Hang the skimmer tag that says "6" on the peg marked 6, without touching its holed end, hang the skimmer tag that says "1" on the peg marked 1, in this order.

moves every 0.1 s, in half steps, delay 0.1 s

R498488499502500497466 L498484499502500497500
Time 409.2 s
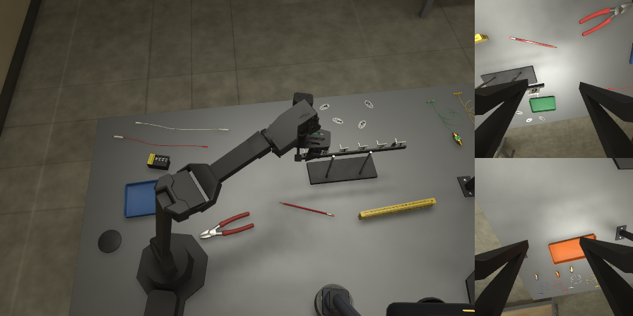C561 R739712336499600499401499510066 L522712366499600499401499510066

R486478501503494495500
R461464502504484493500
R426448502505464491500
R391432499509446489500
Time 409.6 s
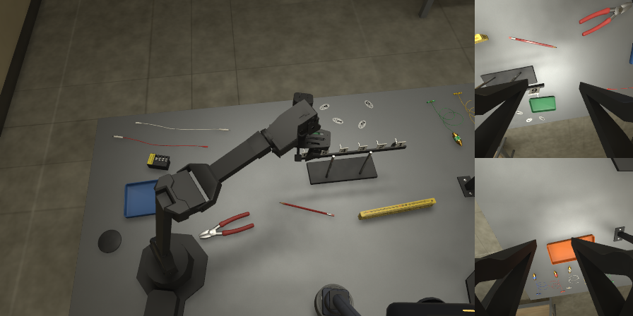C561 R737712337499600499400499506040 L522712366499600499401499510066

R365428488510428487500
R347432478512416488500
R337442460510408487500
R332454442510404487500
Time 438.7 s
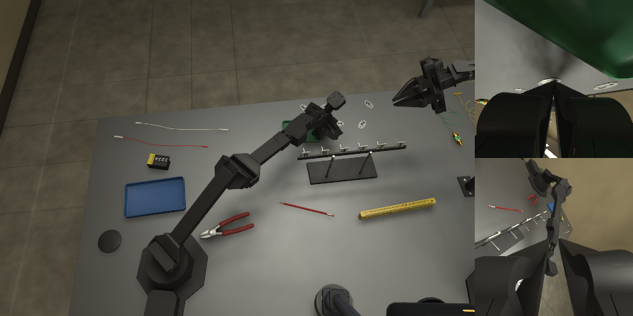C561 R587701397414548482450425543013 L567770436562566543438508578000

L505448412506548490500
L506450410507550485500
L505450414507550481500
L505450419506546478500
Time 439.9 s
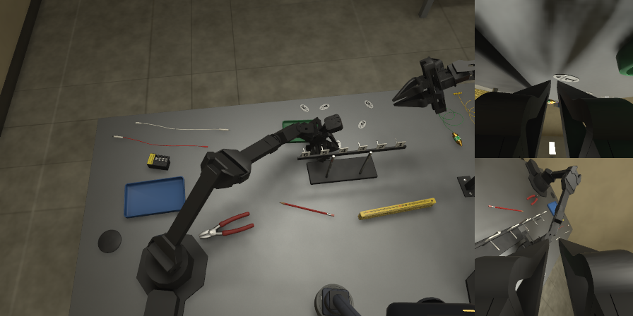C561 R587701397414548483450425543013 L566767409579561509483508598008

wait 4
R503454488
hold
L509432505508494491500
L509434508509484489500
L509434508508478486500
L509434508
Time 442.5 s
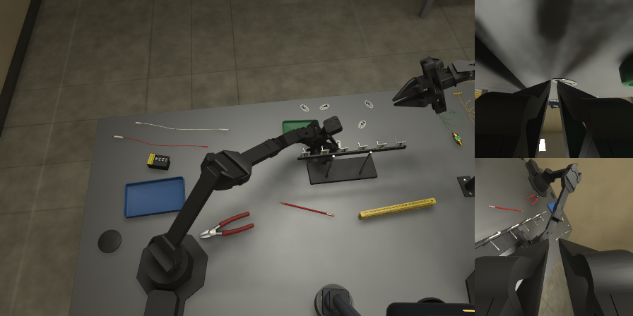C561 R587700397414548483450425542013 L566769411578560518472508596008

hold
hold
hold
hold
hold
L500508500499500502500
L497516498498502503500
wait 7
L499494502500500500497
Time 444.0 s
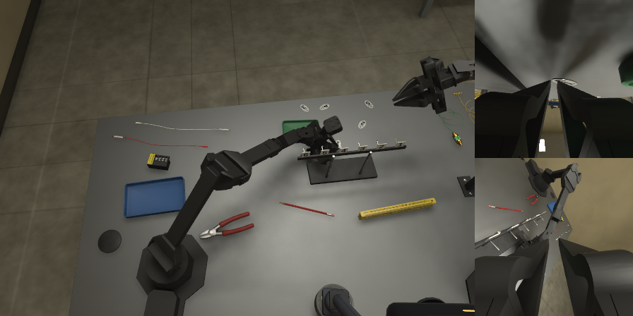C561 R587700397414548483450425542013 L566769411578560518472508596008

L501474505502500497500
L501470505
L501470505505500496500
hold
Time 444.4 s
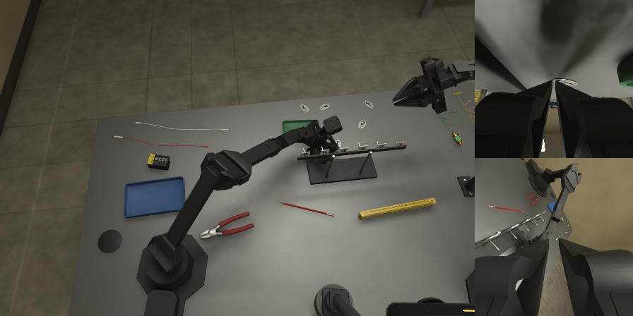C561 R587700397414548483450425542013 L565769411578560518472508596004

L501470505505500496497
hold
hold
L501470505502498497505
hold
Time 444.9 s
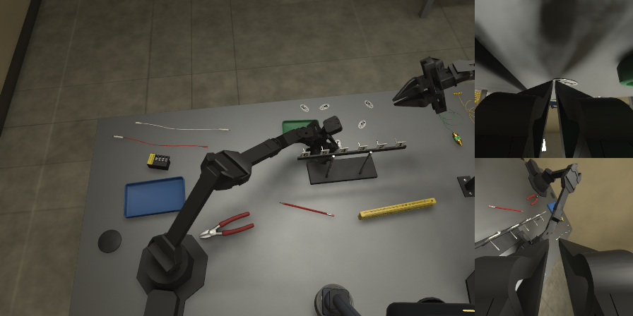C561 R587700397414548483450425542013 L565769411578560518472507596003

hold
hold
hold
L506438506506500494500
L508410507508500491500
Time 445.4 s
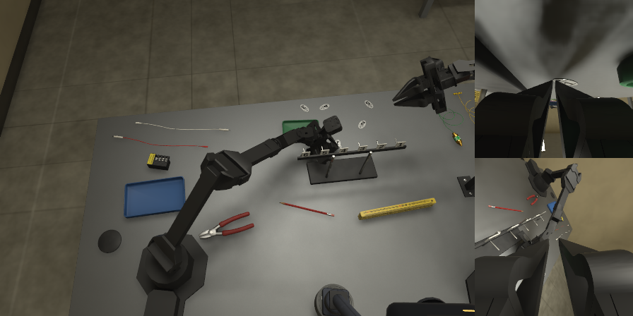C561 R587700397414548483450425542013 L565769411578560518472508596003

L509396508
L511388509
L511392509511500490490
hold
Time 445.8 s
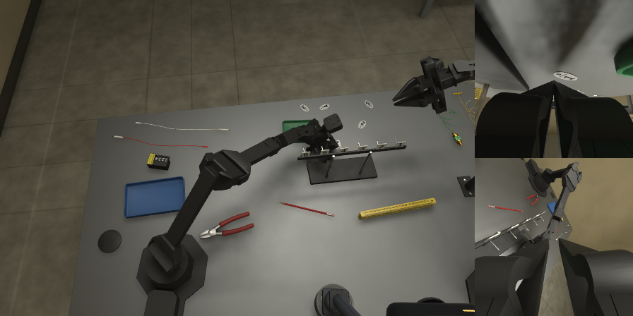C561 R587700397414548483450425542013 L565767410577561517471509595000

hold
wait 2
R501474494505500503500 L506464506505500496500
hold
hold
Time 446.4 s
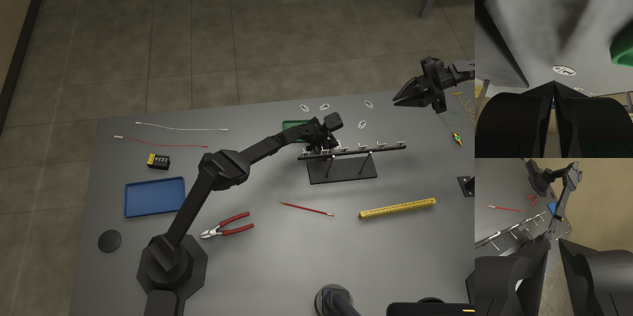C561 R587700397414548483450425542013 L565765411577561518471508595000

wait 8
L506460506
L506458506
hold
L506458506506500494500
hold
hold
L505474503503518495510
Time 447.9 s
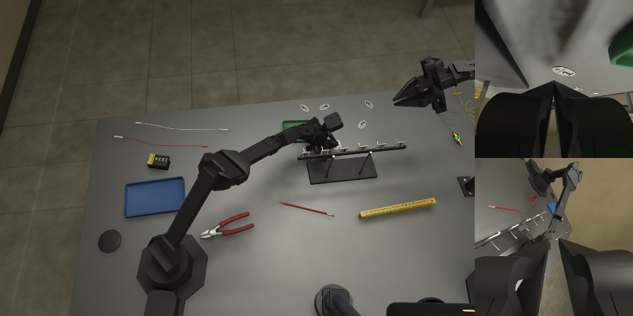C561 R587700397414548483450425542013 L565765411577561518471508596000

L505486499503540495509
L508490498503570490500
L507492497505586489500
L502488497506580487500
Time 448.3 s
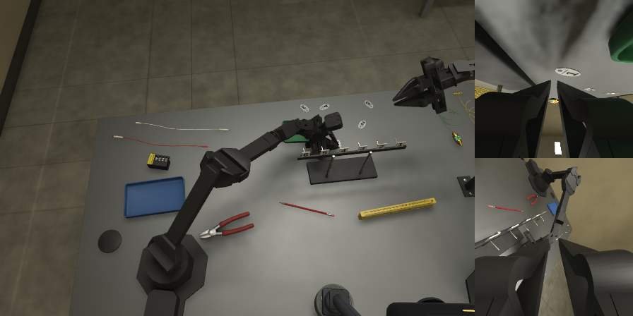C561 R587700397414548483450425542013 L565765410579561505489507599008

L497488498506562490500
L496486500504538493500
hold
L501480505
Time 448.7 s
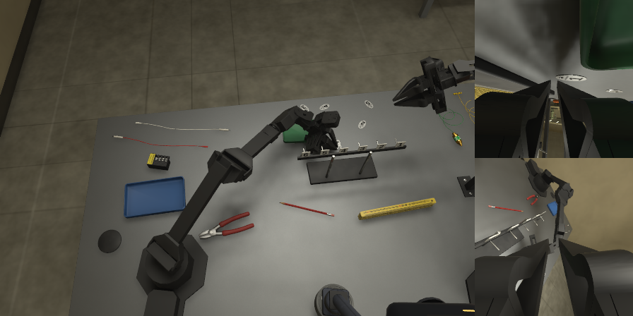C561 R587700397414548483450425542013 L565766408578557474528506596008

hold
hold
hold
hold
hold
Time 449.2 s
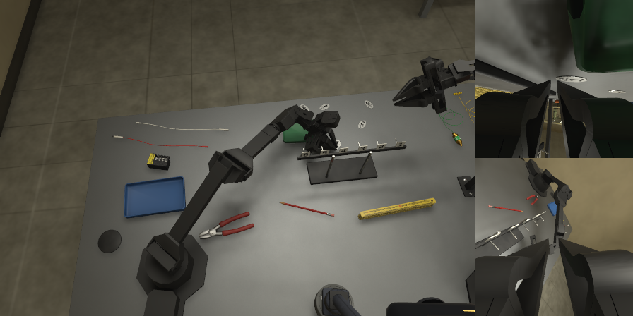C561 R587700397414548483450425542013 L565767408577557472530506595008

hold
hold
L505478510505500496500
L506480513506500494500
L506480513
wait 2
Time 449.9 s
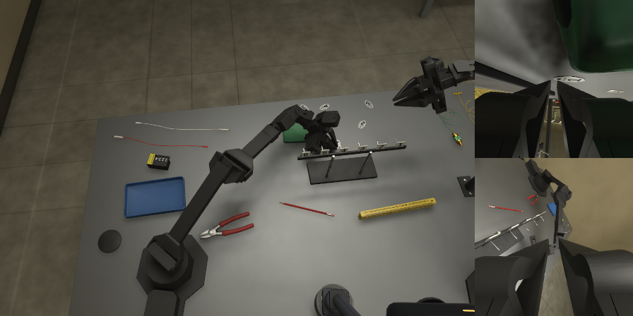C561 R587700397414548483450425542013 L565767409578557473530505595008

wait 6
L504480505
L504484505
L504486505502500497500
hold
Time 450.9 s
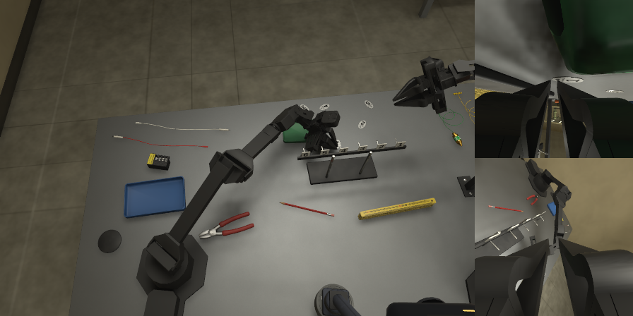C561 R587700397414548483450425542013 L565767409578557473530504595008

L504484505
hold
hold
hold
